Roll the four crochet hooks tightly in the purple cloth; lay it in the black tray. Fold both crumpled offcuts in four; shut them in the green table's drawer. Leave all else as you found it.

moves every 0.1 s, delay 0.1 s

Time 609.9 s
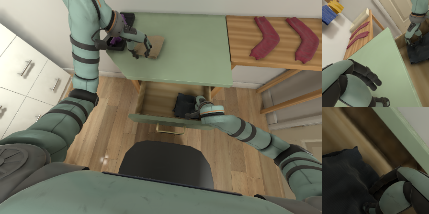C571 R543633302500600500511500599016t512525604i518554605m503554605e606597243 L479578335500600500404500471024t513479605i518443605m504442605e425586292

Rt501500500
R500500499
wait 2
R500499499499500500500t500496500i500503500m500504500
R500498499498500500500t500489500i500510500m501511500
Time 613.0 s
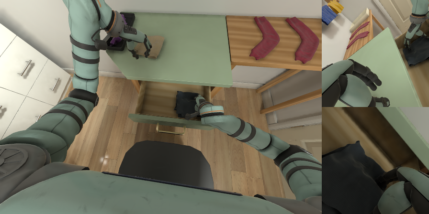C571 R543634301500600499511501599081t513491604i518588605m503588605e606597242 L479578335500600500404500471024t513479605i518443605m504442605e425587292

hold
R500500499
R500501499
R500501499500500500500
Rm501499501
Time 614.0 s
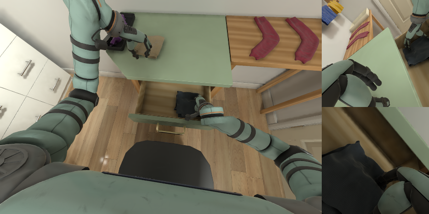C570 R543634302500600500511500599081t513491604i518588605m504588605e606597242 L479578336500600500404500471025t513479605i518442605m504442605e426587292

R500484500e500497506 L511507526504511502500e521493509
R500482500m499501499e500498506 L511507527504511502500e520491510
R500479500500496500500 L510507527504511502500
R501475500500492500500 L510507527505511502500
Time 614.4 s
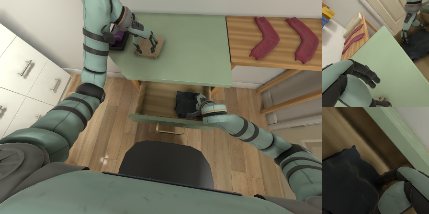C571 R543629301500600500511500599081t513491604i518588605m504587606e606597243 L483582347497600504401498486037t513485605i518436605m504436605e433584296

R503474500500490500500 L510507527505511502500
R503474500500490500500 L510507526505511502500
R502474500500490500500 L511507526505512502500
R504475500500490500500 L510507525504511502500
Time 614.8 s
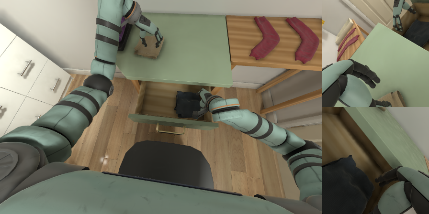C571 R544618302500600500497500600081t513490604i518588605m503588605e611591247 L487586359496599510400495503037t513486605i518436605m504436605e443578301

R511477500500490500500 L507508520504508501500
R518480499500489500500 L505509514504506500500
R522482498500489500500 L504510511503505500500
R523482498500489500500 L504510511502504500500
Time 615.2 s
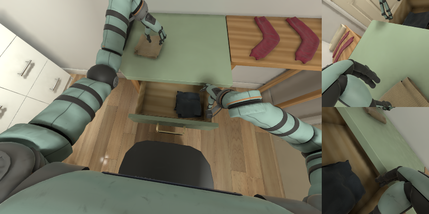C571 R549609302500600500481500598081t513490604i518588605m503588605e619581247 L490590369496599515402493517037t513486605i518436605m504436605e450571304

R522481499500489500500 L504510511502504500500
R520483499500489500500 L503509510502504499500
R513489499 L501505505
R504495499500498500500
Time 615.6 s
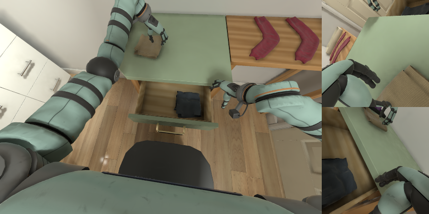C571 R559601302500600500465500593081t513490604i518588605m503588605e629568240 L492596374497598518403493523037t513486605i518436605m504436605e452565307

L499499498501500500500
hold
hold
hold
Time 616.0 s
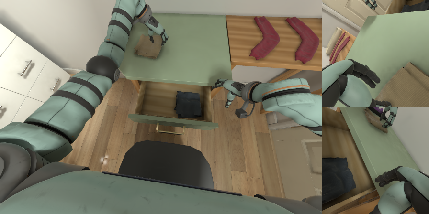C571 R560601302500600500463500593081t513491604i518588605m503588605e630566239 L493596375498598519403493523037t513486605i518436605m504436605e453565307

L499497498
hold
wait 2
L499502498499500500500
L499507498498500501500
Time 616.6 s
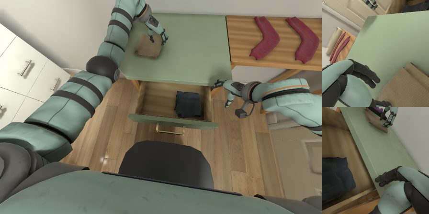C571 R560601302500600500463500593081t513490604i518588605m503588605e630566239 L493596375498598519403493523037t513486605i518436605m504436605e453565307

L499509498498500501500
L499509498498500500500
L499507498
L499504498
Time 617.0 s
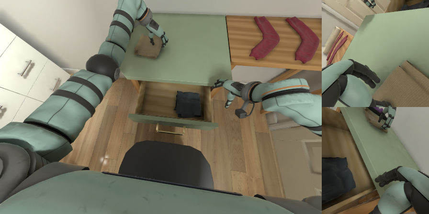C571 R560601302500600500463500593081t513490604i518588605m503588605e630566239 L493600375497599515403493524037t513486605i518436605m504436605e453564307

L499504498
L499503498
L499501498
hold
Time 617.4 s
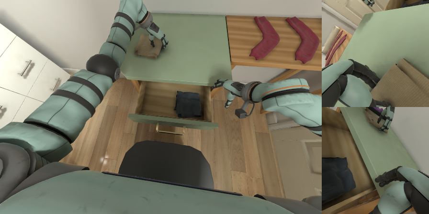C571 R560601302500600500463500593081t513490604i518588605m503588605e630566239 L493603375497599515403494524037t513486605i518436605m504436605e453564307

hold
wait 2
L498498497
hold
hold
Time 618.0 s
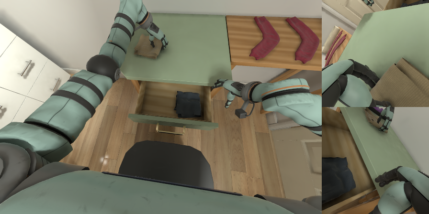C571 R560601302500600500463500593081t513490604i518588605m503588605e630566239 L492603375497599515403493524037t513486605i518436605m504436605e453564307

hold
L499499498t500493500i500505500m500505500
L499500498
L498500498t500493500m500505500
L497500498500500501500t500494500i500505500m500505500
Lt500495500i500505500m500505500
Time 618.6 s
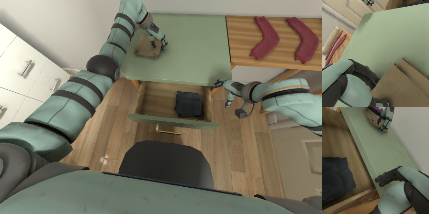C570 R560601302500600500463500593081t513490604i518588605m503588605e630566239 L492603375497599515403494524027t513480605i518439605m504441605e453564307

L497500499t500495500i500505500m500505500
L496500499t500495500i500505500m500505500
Lt500494500i500505500m500505500
L497500498500500501500t500494500i500506500m500505500
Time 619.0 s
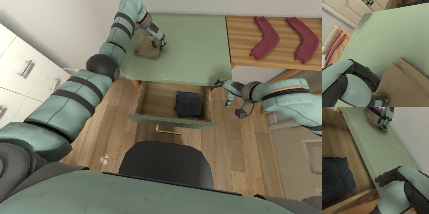C570 R560601302500600500463500593081t513490604i518588605m503588605e630566239 L492603375497599515403493524017t513474605i518443605m504446605e453564307

L497500498t500494500i500506500m500506500
L496500499t500493499i500506499m500506499
Lt500493499i500507499m500506499
L497500498t500493499m500506499
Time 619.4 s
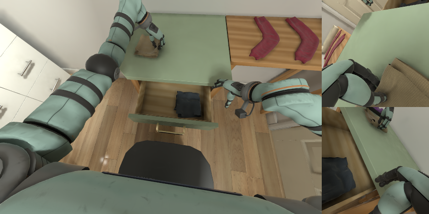C570 R560601302500600500463500593081t513490604i518588605m503588605e629566239 L491603376496599515403492524006t512469605i518449606m504451606e453564307

L497500498i500505500m500506500
L497500498500500501500t501498499i500506500m500506499
Li500507500m500502499
Li500508499
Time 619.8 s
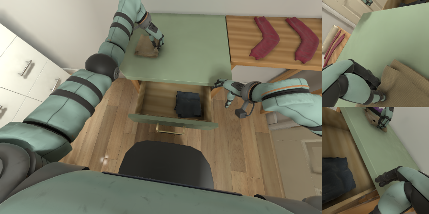C570 R560601302500600500463500593081t513490604i518588605m503588605e630566239 L491603376495599515403492524003t512469606i518452606m504455607e453564307

Lt501495499i500507498m500502499
Lt501490497i499505498m500504498
Lt502485495i499507497m500506497
Lt502482494i498509496m500507497
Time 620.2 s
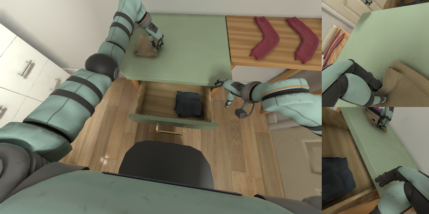C571 R560601302500600500463500593081t513490604i518588605m503588605e630566239 L490603376495599515403491524003t512471606i519456606m504455606e453564307

L499500498
hold
hold
L497496498500500499500
L495491497
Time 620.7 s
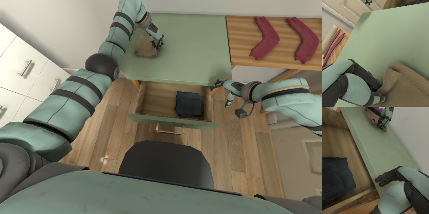C570 R560601302500600500463500593081t513490604i518588605m503588605e630566239 L490603376495599515403491524001t511470605i517456606m503456606e453563307

L495489497500500499500
L495488497500500498500
L494484496500499498500
L493481495499499498500
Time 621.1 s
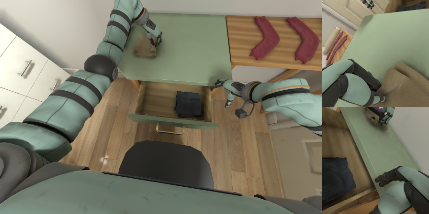C571 R560601302500600500463500593081t513490604i518588605m503588605e630566239 L489599375497599515403493524001t511469605i517456606m503456606e451564307

L493480496498499498500
L494480496499498498500
L494479496499498498500
L494480496499499498500
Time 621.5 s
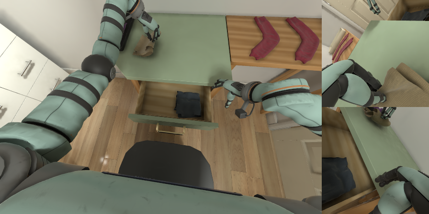C571 R560601302500600500463500593081t513490604i518588605m503588605e630566239 L486591374499599514402497521001t511469605i517456606m503456606e449564307

L494480496499499498500
L494481496499499498500
L496488496499499498500
hold
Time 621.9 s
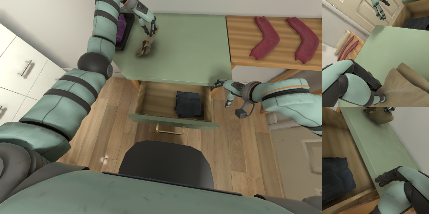C571 R560601302500600500463500593081t513491604i518588605m503588605e630566239 L484583373502599513402499520001t511469605i517456606m503456606e447563308

hold
hold
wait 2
L498490495499499500500e503497501
L497482492
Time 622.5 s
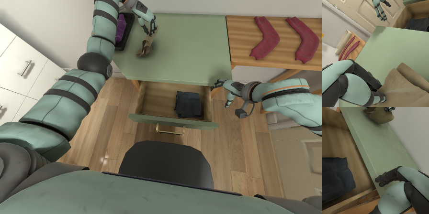C571 R560601302500600500463500593081t513490604i518588605m503588605e630566239 L484583373503599512402500519001t511469605i517456606m503456606e447563308

L497479490499499500500
L497480490498499501500
L497480490498498501500
L497480489498498500500
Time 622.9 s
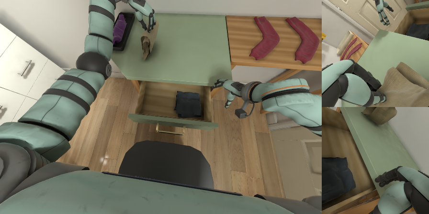C571 R560601302500600500463500593081t513490604i518588605m503588605e630566239 L484575369502599510402500518001t511469605i517456606m503456606e446562308

L497481483498498500500e485499501
L498483477498498500500e476502499
L498485474497498500500e474501498
L499486473497498500500
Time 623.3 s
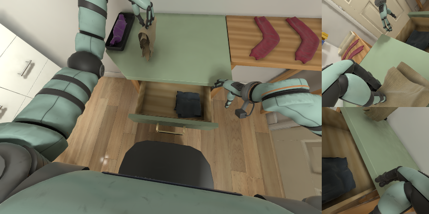C571 R560601302500600500463500593081t513490604i518588605m503588605e630566239 L483568363501600508401499514001t511469605i517456606m503456606e439562308

L499490474
L499497474498500499500
L499499474498500499500
L498500475498500500500
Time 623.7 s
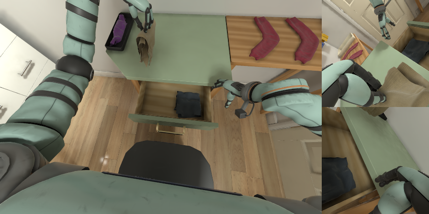C570 R560601302500600500463500593081t513490604i518588605m503588605e630566239 L483564352500600505401500512001t511469605i517456606m503456606e430565306

L499500475
L499499475498500500500e491509494
L499499475
L499499475
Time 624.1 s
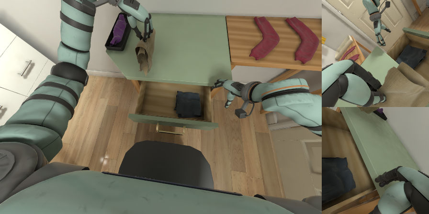C571 R560601302500600500463500593081t513490604i518588605m503588605e630566239 L483565341500600503401500512001t511469605i517456606m503456606e424568304

L499500475499499500500
L498500475498499500500
L499499475e493506494
L499499475e494507494
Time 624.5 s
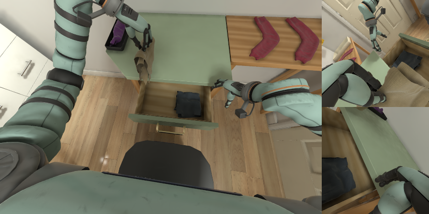C571 R560601302500600500463500593081t513490604i518588605m503588605e630566239 L483565330500600502401500511001t511469605i517456606m503456606e419570301

L499500475498500500500e493505495
L499501476
L499504480
L499509484
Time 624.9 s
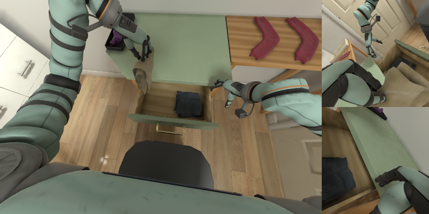C571 R560601302500600500463500593081t513491604i518588605m503588605e630566239 L483566319500600501401500511001t511469605i517456606m503456606e416572298

L499512486
L499512486
L499511486
L499512487e501515490
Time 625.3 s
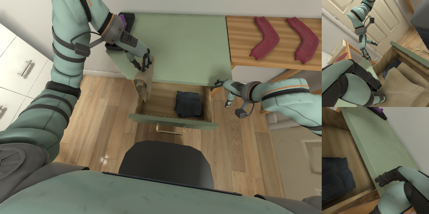C571 R560601302500600500463500593081t513490604i518588605m503588605e630566239 L483571313500600500401500511001t511469605i517456606m503456606e413577294

L499514491e503517489
L499516495
L499517498
L500517498
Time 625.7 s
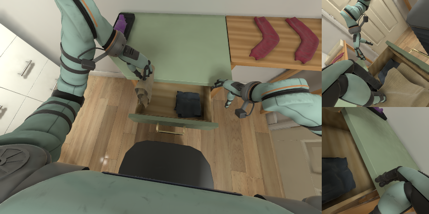C570 R560601302500600500463500593081t513490604i518588605m503588605e630566239 L482578309500600500401500511001t511469605i517456606m503456606e414584290

L500516498
L499516498e506517487
L499517498
L499516497
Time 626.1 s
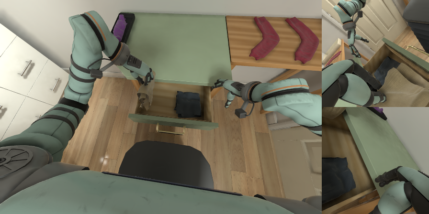C570 R560601302500600500463500593081t513490604i518588605m503588605e630566239 L482586309500600500401500511001t511469605i517456606m503456606e415590284

L499509498
hold
hold
hold
hold
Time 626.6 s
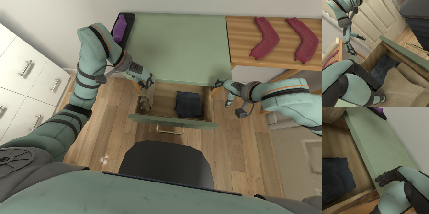C570 R560601302500600500463500593081t513490604i518588605m503588605e630566239 L482591308500600500401500511001t511469605i517456606m503456606e416594281

hold
L500498500
L501499501
L500499500
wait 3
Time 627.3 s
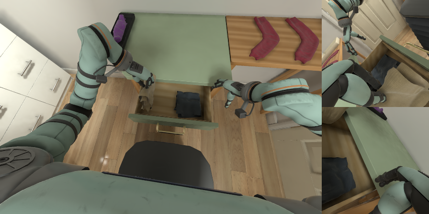C570 R560601302500600500463500593081t513490604i518588605m503588605e630566239 L482591309500600500401500511001t511469605i517456606m503456606e416594281

hold
hold
hold
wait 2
Le496497502
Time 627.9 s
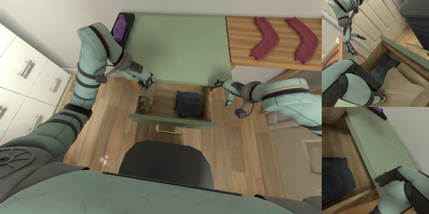C570 R560601302500600500463500593081t513490604i518588605m503588605e630566239 L482591309500600500401500511001t511469605i517456606m503456606e416594281

Le484487505
Le474478508
Le472472509
Le473469509
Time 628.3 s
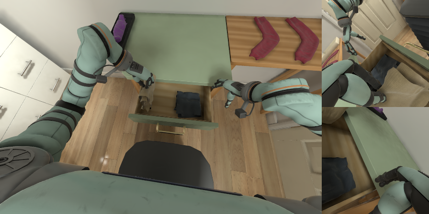C570 R560601302500600500463500593081t513490604i518588605m503588605e630566239 L482591309500600500401500511001t511469605i517456606m503456606e410589283

L500498499e475466508
Le482473505
hold
hold
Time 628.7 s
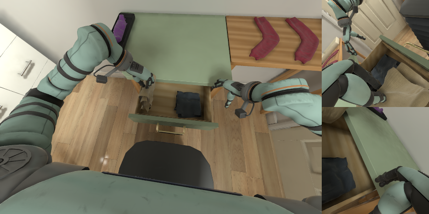C570 R560601302500600500463500593081t513490604i518588605m503588605e630566239 L483591309500600500401500511001t511469605i517456606m503456606e399575286

hold
hold
hold
L497504500
L494508502
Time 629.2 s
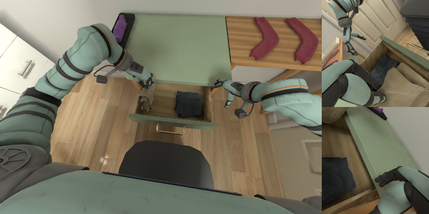C570 R560601302500600500463500593081t513491604i518588605m503588605e630566239 L483591309500600500401500511001t511469605i517456606m503456606e399575286

L493510502
L494510502
L497510502
L500511502
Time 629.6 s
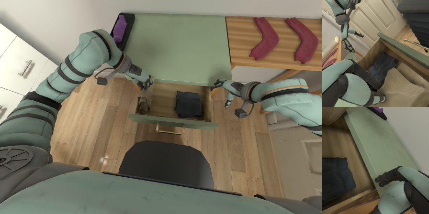C570 R560601302500600500463500593081t513490604i518588605m503588605e630566239 L480595310500600500401500511001t511469605i517456606m503456606e398577283

L501511502
L501511501
L504509500
L508507499
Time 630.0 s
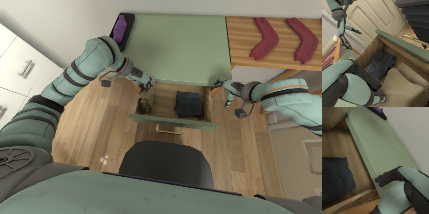C570 R560601302500600500463500593081t513490604i518588605m503588605e630566239 L480601311500600500401500511001t511469605i517456606m503456606e399581281

L510506499
R500499499 L511507499
L510507499
L510506498
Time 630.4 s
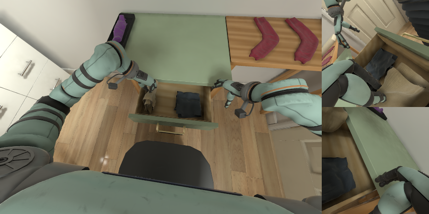C570 R560601302500600500463500593081t513490604i518588605m503588605e630566239 L484605311500600500401500511001t511469605i517456606m503456606e402583282

L510507498
L509508499
L509509498
L510509498e511512498
